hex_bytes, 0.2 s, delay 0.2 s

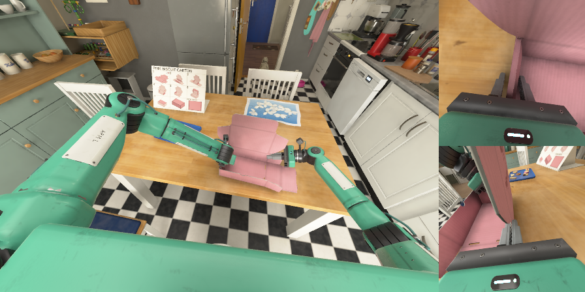R 267 626 479, -92 32 24, 25 1 97, 3. L 27 662 480, 4 87 49, 96 10 -27, 31. Base. Head 6 49. Camera 684, 0 75 66, 100 0 0

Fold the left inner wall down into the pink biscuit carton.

8038038097FD7FB7FBD1B82A7FF7CE7948047BEEB9800800800800800
